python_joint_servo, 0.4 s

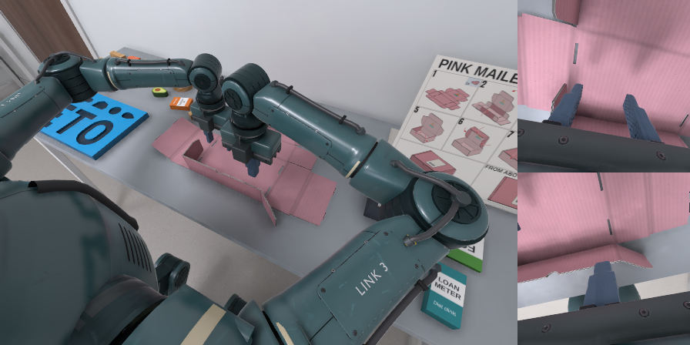R joints 91 32 -81 112 93 -99 81, 395 -90 881, 1 -2 -100, -2 -100 2, 0. L joints 87 23 -87 90 87 -92 66, 479 65 826, 0 0 -100, -2 -100 0, 57. Torso joints 263. Base. Camera 114 -257 1303, 53 29 -80, 46 -89 -1
right.servo_j([1.580, 0.555, -1.413, 1.949, 1.628, -1.735, 1.417])
right.gripper.move(0.000)
left.servo_j([1.518, 0.403, -1.511, 1.572, 1.519, -1.614, 1.148])
left.gripper.move(0.057)
torso.move(0.263)
base.move(0.000, 0.000, 0.000)

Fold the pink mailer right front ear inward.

right.servo_j([1.475, 0.655, -1.459, 2.189, 1.538, -1.669, 1.547])
right.gripper.move(0.001)
left.servo_j([1.440, 0.398, -1.543, 1.570, 1.456, -1.549, 1.154])
left.gripper.move(0.060)
